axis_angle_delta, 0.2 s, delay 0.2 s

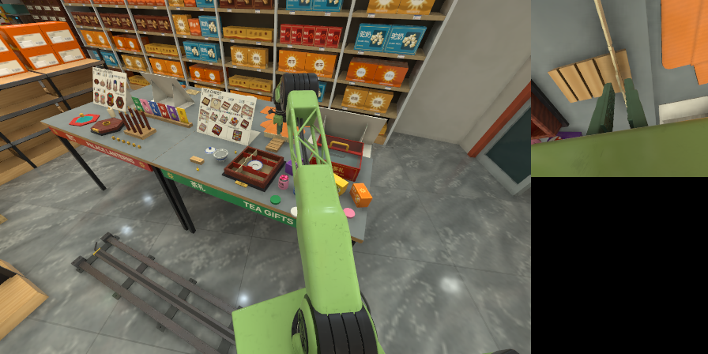R 1093 -232 60, 0 0 -100, 74 -67 0, 18. Base. Head -16 43. Camera 20 172 746, 70 -20 -69, -28 -96 0

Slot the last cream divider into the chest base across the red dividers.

position: -0.1 0.0 -3.3
base: 0.0 0.0 0.0
